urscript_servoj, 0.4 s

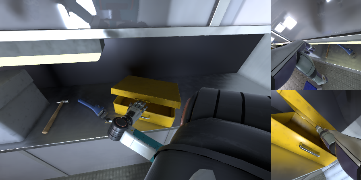R joints -14 12 -6 123 -52 -101 77, 313 -372 140, 7 -40 -91, 14 -90 41, 24, tips 56 104 74, 27 139 94, 4 146 101, -18 141 93, -40 121 80. L joints 128 12 -83 91 91 -97 79, 444 -79 646, 0 0 -100, -100 0 0, 93, tips 15 10 122, 21 -103 119, 4 -105 123, -13 -106 119, -28 -102 98. Torso joints 659. Camera 78 -68 665, 47 -62 -63, -80 -60 0
servoj([-0.2507, 0.2104, -0.1133, 2.1509, -0.9146, -1.7662, 1.3429]) # right
rq_move(190) # right
set_thumb([0.056, 0.104, 0.074]) # right
set_index([0.027, 0.139, 0.094]) # right
set_middle([0.004, 0.146, 0.101]) # right
set_ring([-0.018, 0.141, 0.093]) # right
set_little([-0.040, 0.121, 0.080]) # right
servoj([2.2257, 0.2090, -1.4502, 1.5855, 1.5815, -1.6932, 1.3785]) # left
rq_move(0) # left
set_thumb([0.015, 0.010, 0.122]) # left
set_index([0.021, -0.103, 0.119]) # left
set_middle([0.004, -0.105, 0.123]) # left
set_ring([-0.013, -0.106, 0.119]) # left
set_little([-0.028, -0.102, 0.098]) # left
set_torso([0.659])

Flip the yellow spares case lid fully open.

servoj([-0.2081, 0.2420, 0.0224, 2.3020, -0.9406, -1.7074, 1.0899]) # right
rq_move(180) # right
set_thumb([0.056, 0.103, 0.074]) # right
set_index([0.027, 0.140, 0.091]) # right
set_middle([0.005, 0.153, 0.093]) # right
servoj([2.2251, 0.2081, -1.4509, 1.5853, 1.5807, -1.6926, 1.3791]) # left
